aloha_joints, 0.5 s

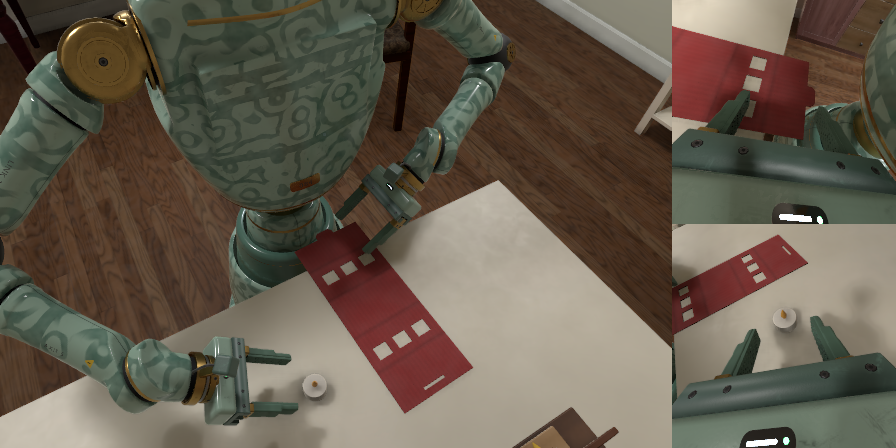R joints 40 60 -59 103 -80 41 -78, 453 -178 850, 24 79 -56, 96 -28 3, 66. L joints 1 51 -45 134 -134 49 -53, 237 62 831, 7 -81 -59, -100 -9 0, 84. Torso joints 319. Base. Camera 721 -227 1594, -54 27 -80, 46 89 0
[0.025, 0.892, -0.794, 2.339, -2.335, 0.852, -0.918, 0.76, 0.691, 1.048, -1.035, 1.803, -1.394, 0.719, -1.367, 0.60, 0.319, 0.000, 0.000, 0.000]

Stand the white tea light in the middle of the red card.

[0.025, 0.894, -0.792, 2.341, -2.336, 0.854, -0.918, 0.76, 0.707, 1.027, -1.058, 1.778, -1.422, 0.741, -1.356, 0.60, 0.319, 0.000, 0.000, 0.000]
